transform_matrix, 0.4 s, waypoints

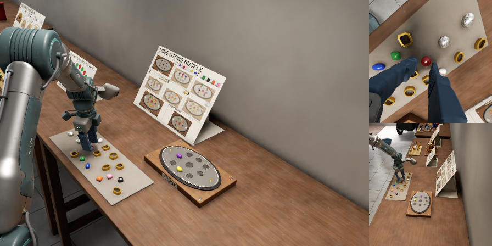R 565 374 39, 17 8 -98, 89 41 19, 30. Base. Camera -77 -452 785, 71 46 -54, 58 -81 7
matrix: -0.413 0.895 0.169 0.565 0.911 0.406 0.078 0.374 0.001 0.186 -0.983 0.039; gripper: 0.030
base: 0.000 0.000 0.000

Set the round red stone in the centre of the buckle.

matrix: -0.484 0.860 0.161 0.567 0.875 0.476 0.090 0.385 0.001 0.184 -0.983 0.024
